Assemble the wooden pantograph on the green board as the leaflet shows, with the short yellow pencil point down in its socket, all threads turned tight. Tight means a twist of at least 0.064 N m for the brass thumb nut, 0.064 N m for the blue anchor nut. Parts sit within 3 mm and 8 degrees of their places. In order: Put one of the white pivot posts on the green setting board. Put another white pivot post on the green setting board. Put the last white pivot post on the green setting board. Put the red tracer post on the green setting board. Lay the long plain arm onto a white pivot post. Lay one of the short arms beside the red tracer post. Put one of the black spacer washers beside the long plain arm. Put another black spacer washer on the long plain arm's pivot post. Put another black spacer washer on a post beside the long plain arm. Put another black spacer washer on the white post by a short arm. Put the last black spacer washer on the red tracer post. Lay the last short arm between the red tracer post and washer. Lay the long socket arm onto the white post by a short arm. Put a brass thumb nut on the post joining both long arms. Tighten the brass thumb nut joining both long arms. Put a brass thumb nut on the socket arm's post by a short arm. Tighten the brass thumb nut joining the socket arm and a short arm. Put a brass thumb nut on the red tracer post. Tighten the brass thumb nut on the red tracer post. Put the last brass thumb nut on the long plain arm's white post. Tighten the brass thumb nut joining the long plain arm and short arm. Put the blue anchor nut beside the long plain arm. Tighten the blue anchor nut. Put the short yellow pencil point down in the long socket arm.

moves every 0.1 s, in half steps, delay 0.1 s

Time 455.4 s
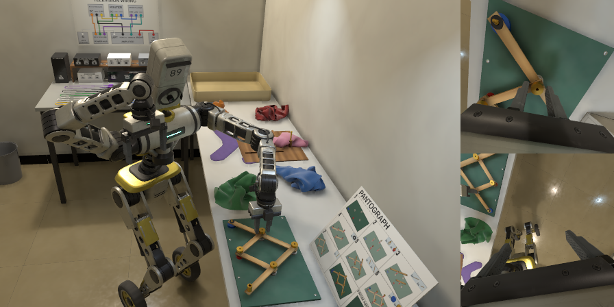C531 R443649491500600500430500429110e380628494 L540740514500600500593500538034e540683586

L500500500500380500500
L500500500500380500500
L500502500500382500500
L500502500500382500500
L500500500500380500500
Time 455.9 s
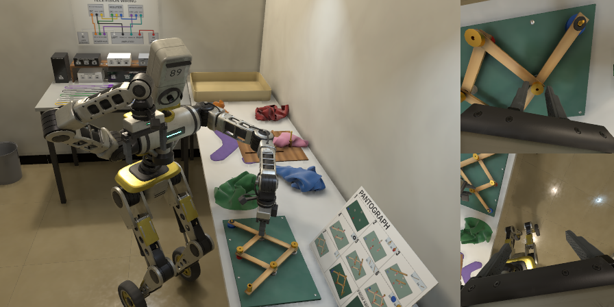C531 R443649491500600500430500429110e380628494 L540740514500600499499501600034e540684586

L500498500500380500500
L500500500500382500500
L500500500500382500500
L500500500502388501500
L500500500502428501500
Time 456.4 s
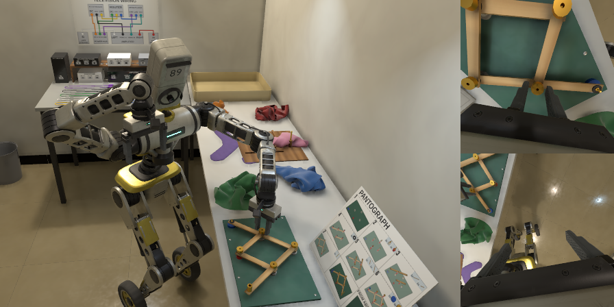C531 R443649491500600500430500429110e380628494 L540740514500600500411500546034e540685586

hold
hold
hold
L500500500500500500467
hold
hold
